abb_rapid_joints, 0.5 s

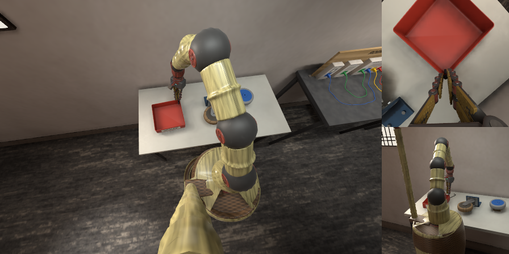R joints -22 36 16 87 10 46 49, 588 267 912, -13 8 -99, 56 83 -1, 10. Torso joints 263. Camera 37 193 1728, 36 -1 -93, -3 -100 0
MoveAbsJ [-22.4,36.3,15.8,87.4,9.9,45.6,48.9], vmax, fine, tool0;
g_MoveTo 10.5;
Set_torso [263.0];

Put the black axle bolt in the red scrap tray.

MoveAbsJ [-22.1,36.6,15.9,87.2,10.6,45.5,48.1], vmax, fine, tool0;
g_MoveTo 0.0;
